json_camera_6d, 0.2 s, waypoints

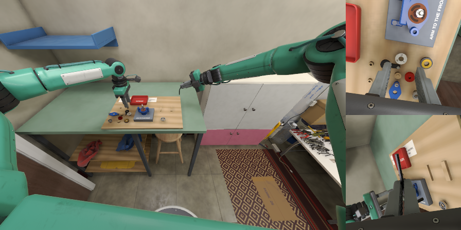R 59 -175 694, -82 15 56, 47 74 49, 4. L -267 -71 678, 0 72 70, 1 70 -72, 39. Camera 536, 0 -72 -70
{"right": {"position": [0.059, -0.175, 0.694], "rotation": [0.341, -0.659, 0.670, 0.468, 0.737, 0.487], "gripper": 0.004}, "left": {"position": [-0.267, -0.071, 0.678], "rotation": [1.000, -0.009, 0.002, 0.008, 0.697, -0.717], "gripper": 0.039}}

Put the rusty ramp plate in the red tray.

{"right": {"position": [0.060, -0.175, 0.695], "rotation": [0.341, -0.659, 0.670, 0.467, 0.738, 0.487], "gripper": 0.000}, "left": {"position": [-0.225, -0.080, 0.666], "rotation": [1.000, -0.007, 0.003, 0.007, 0.695, -0.719], "gripper": 0.039}}
